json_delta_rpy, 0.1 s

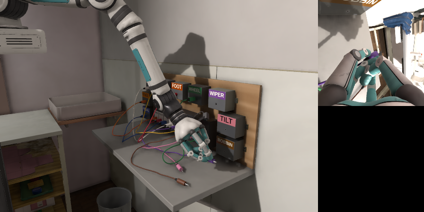R 571 -492 65, 23 -68 -70, -89 -44 14, 12, tips 0 -14 149, -20 6 98, 10 13 147, -5 11 145, 9 3 130. Base. Camera 68 -1002 415, 51 83 -24, 85 -53 -2

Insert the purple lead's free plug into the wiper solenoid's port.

{"arm": {"position": {"x": 0.2, "y": 1.1, "z": 9.2}, "rotation": {"roll": 0.0, "pitch": 0.2, "yaw": 3.8}, "grip": 0.00}}
